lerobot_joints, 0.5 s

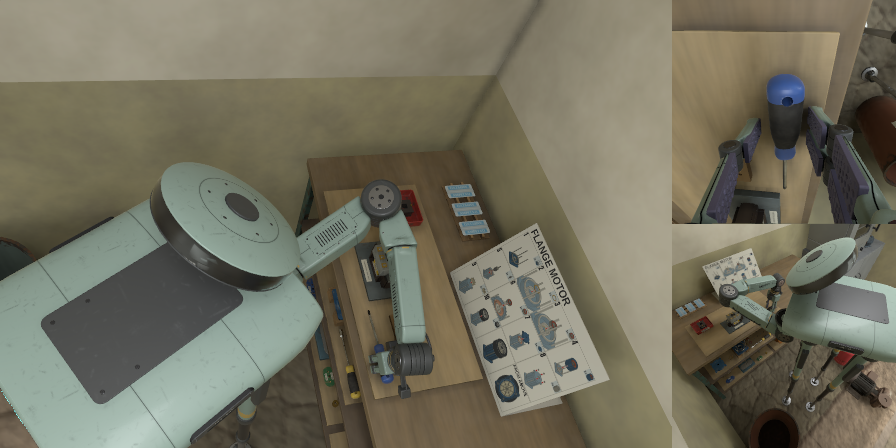R joints -1 109 89 129 77 94 -7, 428 -290 41, 20 18 -96, -86 51 -8, 48. Torso joints 600. Base. Camera -134 -335 1341, 48 27 -83, 71 -67 19
{"j1.pos": -0.6, "j2.pos": 109.5, "j3.pos": 89.0, "j4.pos": 129.2, "j5.pos": 77.0, "j6.pos": 94.1, "j7.pos": -7.1, "grip.pos": 40, "t1.pos": 600.3, "forward.pos": 0.0, "left.pos": 0.0, "turn_left.pos": 0.0}

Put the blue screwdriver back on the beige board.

{"j1.pos": -1.7, "j2.pos": 116.3, "j3.pos": 72.4, "j4.pos": 130.2, "j5.pos": 61.3, "j6.pos": 101.1, "j7.pos": -11.1, "grip.pos": 78, "t1.pos": 600.1, "forward.pos": 0.0, "left.pos": -0.1, "turn_left.pos": 0.0}
